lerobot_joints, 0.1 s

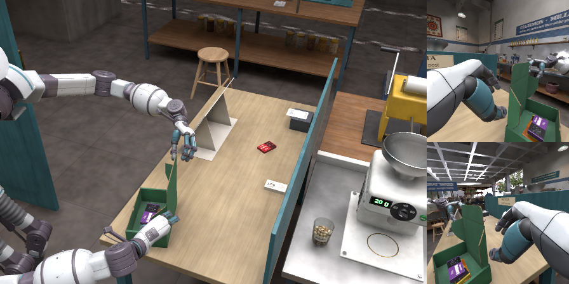R joints 66 45 -29 86 114 -55 -20, 800 -209 1003, -6 75 -65, 78 45 44, 49, tips 21 23 153, 30 93 154, 6 93 155. L joints 84 54 -61 86 139 -42 -34, 800 178 1004, -8 -75 -66, -75 48 -45, 50, tips 22 -23 153, 30 -93 155, 6 -93 155. Torso joints 442. Base. Camera 1078 -1207 2135, -8 80 -60, 99 12 3
{"right_j1.pos": 66.1, "right_j2.pos": 45.3, "right_j3.pos": -28.7, "right_j4.pos": 86.2, "right_j5.pos": 113.8, "right_j6.pos": -55.0, "right_j7.pos": -19.7, "right_grip.pos": 42, "right_thumb_x.pos": 21.2, "right_thumb_y.pos": 23.2, "right_thumb_z.pos": 153.1, "right_index_x.pos": 29.5, "right_index_y.pos": 92.9, "right_index_z.pos": 154.4, "right_middle_x.pos": 5.9, "right_middle_y.pos": 93.1, "right_middle_z.pos": 154.5, "left_j1.pos": 84.3, "left_j2.pos": 54.2, "left_j3.pos": -61.0, "left_j4.pos": 86.4, "left_j5.pos": 138.8, "left_j6.pos": -41.6, "left_j7.pos": -34.1, "left_grip.pos": 42, "left_thumb_x.pos": 21.6, "left_thumb_y.pos": -22.7, "left_thumb_z.pos": 153.2, "left_index_x.pos": 29.8, "left_index_y.pos": -93.0, "left_index_z.pos": 154.9, "left_middle_x.pos": 5.7, "left_middle_y.pos": -93.1, "left_middle_z.pos": 154.5, "t1.pos": 441.8, "forward.pos": 0.0, "left.pos": 0.0, "turn_left.pos": 0.0}

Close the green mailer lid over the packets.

{"right_j1.pos": 66.1, "right_j2.pos": 45.0, "right_j3.pos": -29.2, "right_j4.pos": 84.0, "right_j5.pos": 115.9, "right_j6.pos": -55.5, "right_j7.pos": -13.1, "right_grip.pos": 42, "right_thumb_x.pos": 21.2, "right_thumb_y.pos": 22.6, "right_thumb_z.pos": 153.1, "right_index_x.pos": 29.5, "right_index_y.pos": 93.1, "right_index_z.pos": 154.5, "right_middle_x.pos": 5.9, "right_middle_y.pos": 93.4, "right_middle_z.pos": 154.6, "left_j1.pos": 84.7, "left_j2.pos": 53.9, "left_j3.pos": -62.6, "left_j4.pos": 84.3, "left_j5.pos": 142.3, "left_j6.pos": -42.4, "left_j7.pos": -28.3, "left_grip.pos": 42, "left_thumb_x.pos": 21.7, "left_thumb_y.pos": -22.5, "left_thumb_z.pos": 153.2, "left_index_x.pos": 29.7, "left_index_y.pos": -93.4, "left_index_z.pos": 154.7, "left_middle_x.pos": 5.7, "left_middle_y.pos": -92.6, "left_middle_z.pos": 154.6, "t1.pos": 441.7, "forward.pos": 0.1, "left.pos": 0.1, "turn_left.pos": 0.0}
